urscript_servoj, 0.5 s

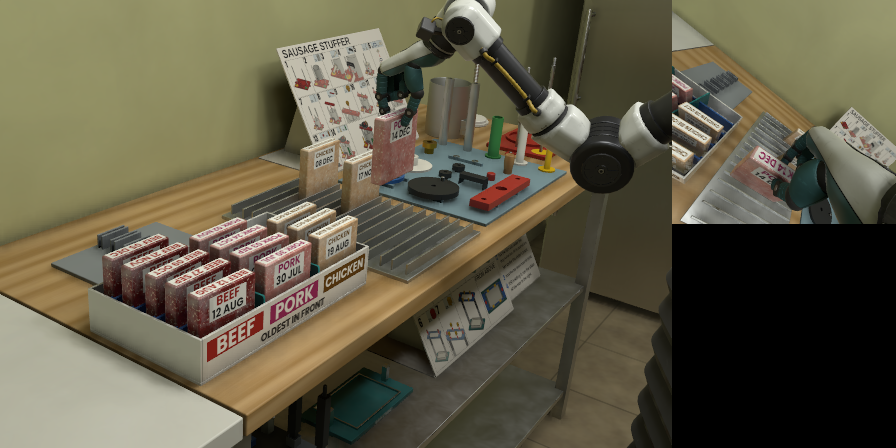R joints 35 19 98 2 -100 24, 546 -384 257, 0 1 -100, 87 -48 -1, 8, tips 15 31 124, 15 63 125, 7 45 63, -10 42 56, -22 42 51. Torso joints 448. Base. Camera 521 1011 638, 8 -92 -39, -99 -11 6
servoj([0.6174, 0.3337, 1.7171, 0.0408, -1.7504, 0.4139])
rq_move(233)
set_thumb([0.015, 0.031, 0.124])
set_index([0.015, 0.063, 0.125])
set_middle([0.007, 0.045, 0.063])
set_ring([-0.010, 0.042, 0.056])
set_little([-0.022, 0.042, 0.051])
set_torso([0.448])
set_base([0.000, 0.000, 0.0000])

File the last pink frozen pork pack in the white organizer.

servoj([0.7962, -0.0151, 1.4141, -0.3174, -1.6259, 0.4066])
rq_move(255)
set_thumb([0.016, 0.043, 0.120])
set_index([0.018, 0.049, 0.121])
set_ring([-0.011, 0.042, 0.057])
set_little([-0.021, 0.042, 0.051])
